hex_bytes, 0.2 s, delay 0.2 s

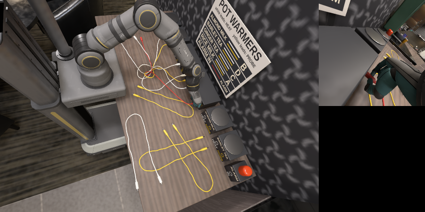R 312 746 362, 10 99 4, 37 0 -93, 1, tips 14 29 90, 15 47 92, 5 38 53. Base. Camera 1591, 14 90 41, 99 -16 0

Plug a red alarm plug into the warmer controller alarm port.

82E7F5807800800800FFF800800800800800800800800800800800800
